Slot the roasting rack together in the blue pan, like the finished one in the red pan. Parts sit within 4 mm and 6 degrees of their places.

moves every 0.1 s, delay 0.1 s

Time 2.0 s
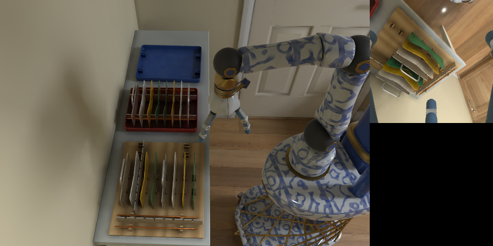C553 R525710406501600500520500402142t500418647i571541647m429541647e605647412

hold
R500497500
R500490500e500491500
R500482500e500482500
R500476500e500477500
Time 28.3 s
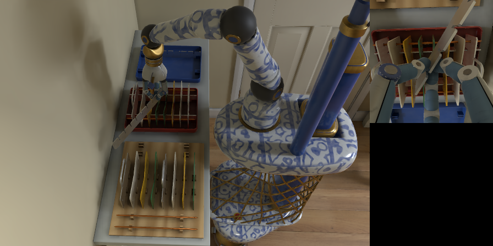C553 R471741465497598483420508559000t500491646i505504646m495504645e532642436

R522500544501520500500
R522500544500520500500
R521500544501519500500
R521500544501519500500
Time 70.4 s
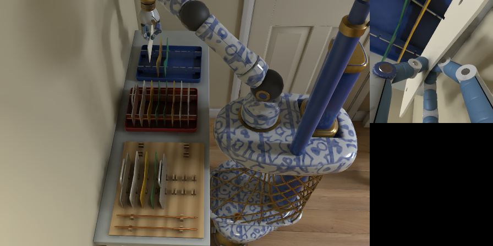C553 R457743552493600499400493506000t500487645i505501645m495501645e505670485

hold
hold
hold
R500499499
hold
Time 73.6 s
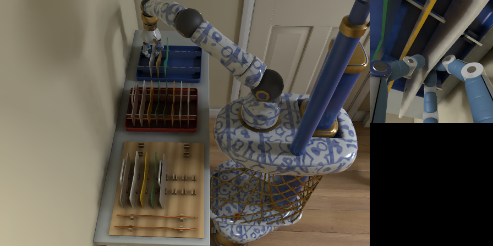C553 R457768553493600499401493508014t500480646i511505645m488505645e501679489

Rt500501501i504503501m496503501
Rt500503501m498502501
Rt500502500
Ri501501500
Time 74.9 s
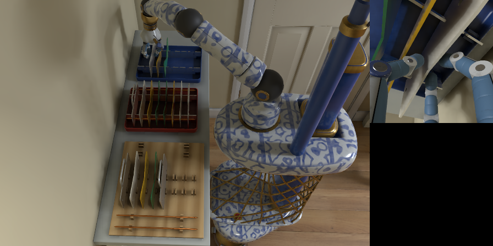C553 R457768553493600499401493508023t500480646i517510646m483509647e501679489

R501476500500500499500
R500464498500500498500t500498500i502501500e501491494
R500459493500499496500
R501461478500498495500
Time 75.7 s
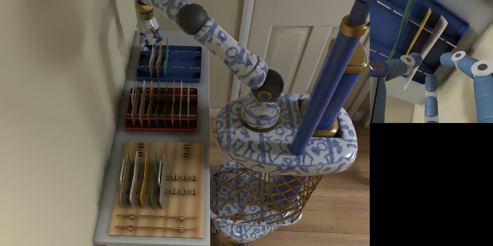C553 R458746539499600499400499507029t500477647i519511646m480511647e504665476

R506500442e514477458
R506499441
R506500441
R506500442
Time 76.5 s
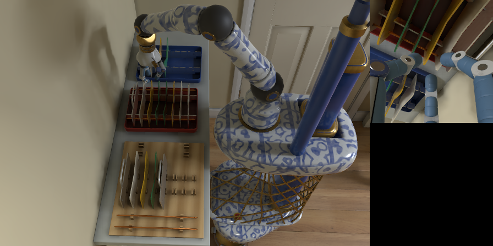C553 R463746491499600500400499506029t500477647i519511646m480511647e520647446

R505500441
R505500442499499500500
R506499442
R505499442
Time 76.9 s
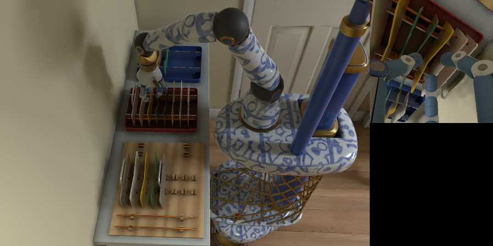C553 R465746466499600500400499506029t500477647i519511646m480511647e529643436

R506500442
R506500442e514500481
R506500442
R506500441
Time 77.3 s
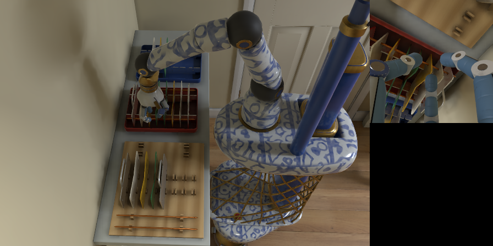C553 R467746442499600500400499505029t500477647i519511646m480511647e536642429

R506500442
R506500442
R506501442499499501500
R505502445
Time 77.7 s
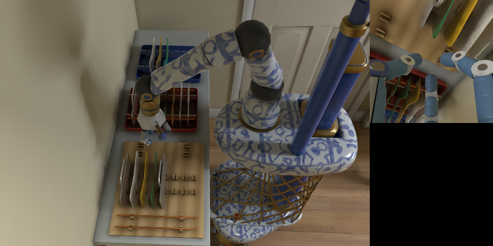C553 R470746418499600501400499505029t500477647i519511646m480511647e540643421

R505502450e504509478
R504505461
R503507474
R501505488
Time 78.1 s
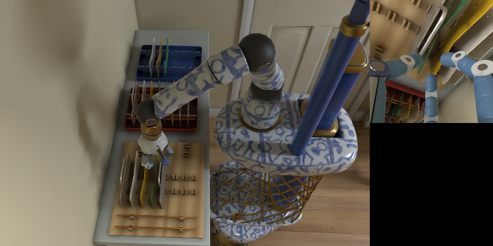C553 R472748397498600501400498504029t500477647i519511646m480511647e542646413

hold
hold
R500500501
hold
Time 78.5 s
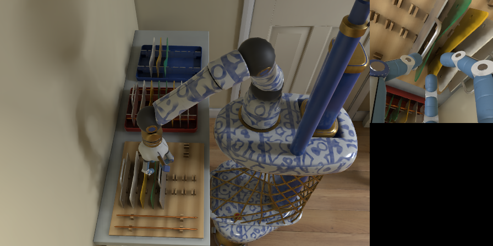C553 R472749394498600500400498504029t500477647i519511646m480511647e541647411

hold
R501508500
R502516500
R502520500
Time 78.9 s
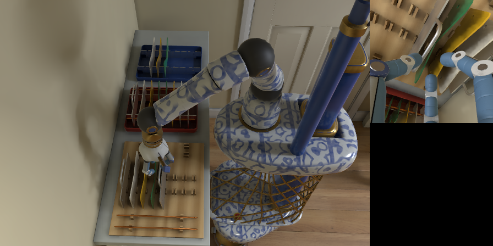C553 R472751394498600500400498504029t500477647i519511646m480511647e541648411

R502519500
R502519500
R503519500
R503519500
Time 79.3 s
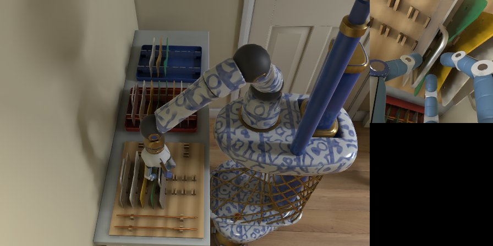C553 R473759394498600500400498504029t500477647i519511646m480511647e539650408

R502519501
R502518501
R502516500
R501509500
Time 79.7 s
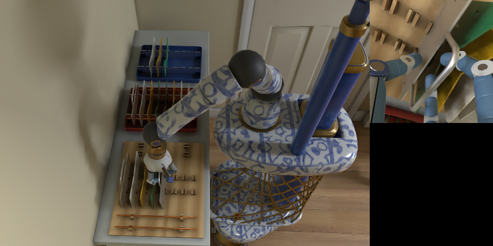C553 R474767394498600500400498505029t500477647i519511646m480511647e536653406

hold
R500500500
hold
Rt500503500i498499500m503499500
Rt500505500i496498500m505497500
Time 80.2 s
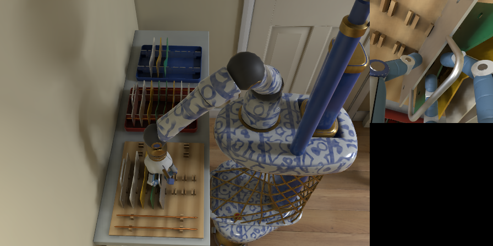C553 R474769394498600500400498504029t500478647i519511646m480511647e535654406

Rt500505500i496498500
Rt500505500i496498500m505497500
Rt500501500i496498500m505497500
Rt500499500i496498500m505497500
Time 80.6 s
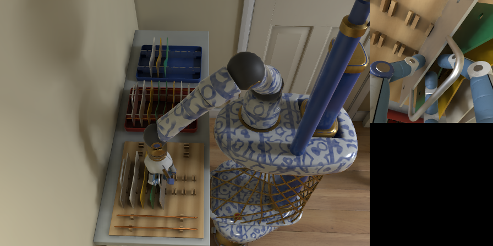C553 R474769394498600500400498504018t500482647i515509647m486508647e535654406

Ri496497500m505497500
Ri496497500m505497500
Ri495497500m505497500
Ri495498500m505497500
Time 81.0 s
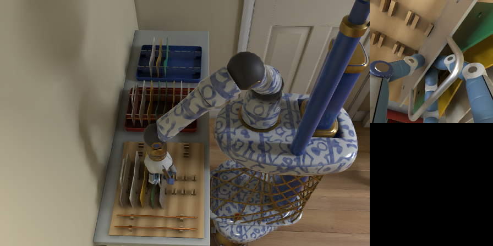C553 R474769394498600500400498504011t500481647i511506647m492505647e535654406

Ri495498500
Rt500501499m502499499
Rt500508497i491495495m509495494
Rt500516493i482490487m519490486
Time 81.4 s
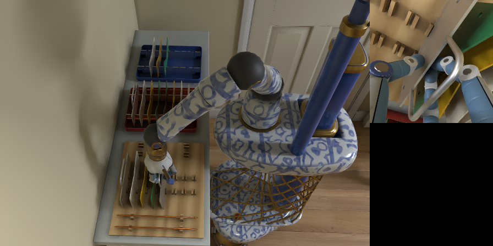C553 R474769394498600500400498504006t500482646i507504648m494503648e535654406

Rt500522488i474486478m528485477
Rt500522487i473487477m529487476
R499498500t500520488
R498489500m528487477
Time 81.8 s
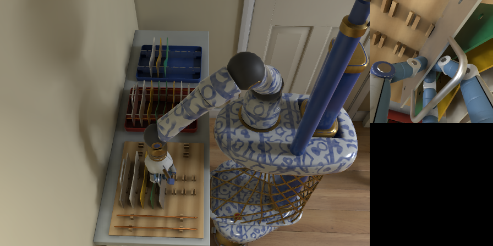C553 R474769394498600500400498504000t500486645i506500645m496499645e535654406

R498479500
R499473500e511491506
R500469500e514490507
R501461500500500501500
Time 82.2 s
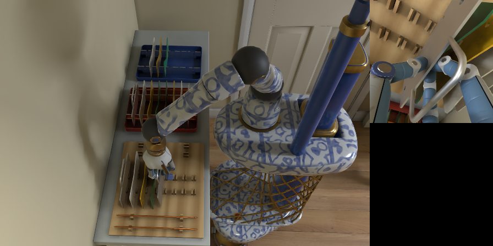C553 R473760394498600500400498504000t500487645i506500645m496500646e538651408

R502453502500500502500
R502450511501500503500
R500452522
R496466537500500501500
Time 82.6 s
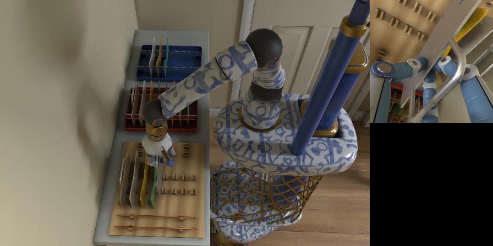C553 R474741397495600500400495504000t500487645i506500645m496500646e546644415

R491481549500501501500
R489492556
R490497558e495495516
R490499558e494497512
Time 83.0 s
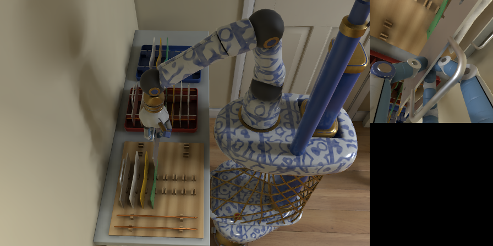C553 R471734417494600500400494505000t500487645i506500645m496500645e548638427

R490500557
R490500557
R490499558
R490499558
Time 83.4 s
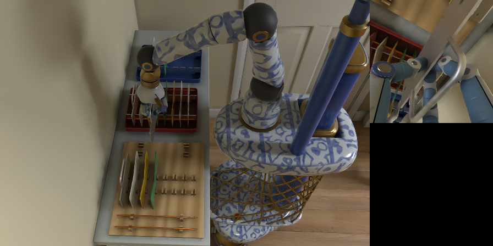C553 R467734441494600499400494505000t500487645i506500645m496500645e545638433

R490500557
R490500557
R490499557501501500500e476509506
R490499557
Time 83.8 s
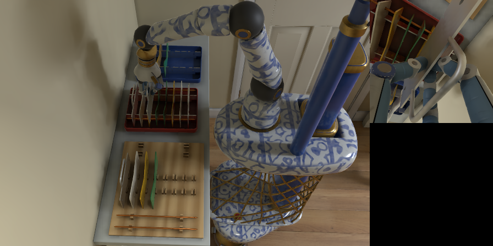C553 R463734465494600499400494505000t500487645i506500645m496500645e537639437

R490500557
R490500558
R490500557
R490500556
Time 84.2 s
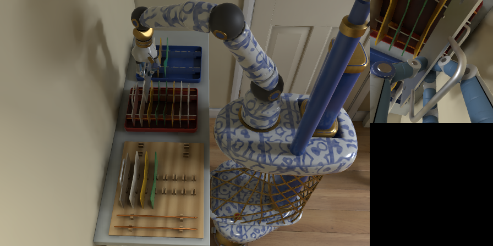C553 R459734489494600499400494506000t500487645i506500645m496500645e525644443

R490500556e471518524
R490500557
R490500557
R491500557
